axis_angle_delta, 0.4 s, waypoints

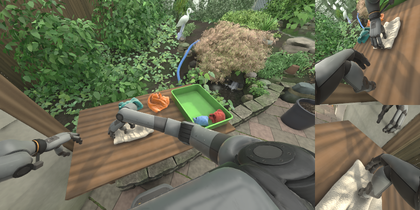R 532 104 22, 0 2 -100, 0 100 2, 60, tips 17 8 123, 27 85 125, 6 85 125, -16 85 121. L 471 321 124, 0 0 -100, -76 65 0, 50, tips 17 -13 123, 27 -80 125, 6 -80 125, -16 -80 121. Base. Camera 124 -26 681, 64 -23 -73, -33 -94 0

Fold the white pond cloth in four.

right position: 0.0 -0.1 -0.3; rotation: -0.68 0.73 -0.10 0.2; gripper: 3.0; thumb: 0.2 2.5 -0.3; index: -0.1 -1.4 -0.1; middle: 0.0 -0.8 -0.1; ring: 0.1 -0.6 0.0
left position: 0.0 0.0 0.0; gripper: 5.0; thumb: 0.0 0.0 0.0; index: 0.0 0.0 0.0; middle: 0.0 0.0 -0.1; ring: 0.0 0.0 0.0
base: 0.0 0.0 0.0
